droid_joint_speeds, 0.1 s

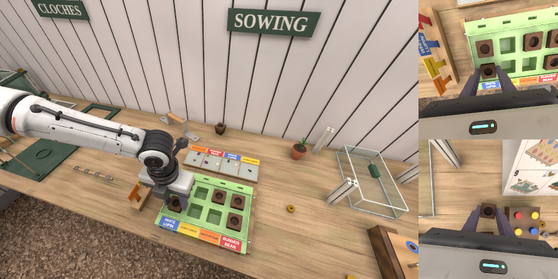R joints 97 97 -122 59 -72 53 -17, 297 -778 48, 25 -12 -96, -43 -90 0, 43. L joints 99 28 -120 116 86 -63 71, 365 104 55, 0 0 -100, -28 -96 0, 48. Torso joints 391. Base. Head 0 46. Camera 151 0 561, 69 0 -72, 0 -100 0

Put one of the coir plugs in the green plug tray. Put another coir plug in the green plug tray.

[0.00, 0.00, 0.00, 0.00, 0.00, 0.00, 0.00, 0.70, 0.11, 0.05, 0.09, 0.06, 0.13, -0.10, -0.04, 0.62, 0.000, 0.000, 0.000, 0.00, 0.00, 0.00]
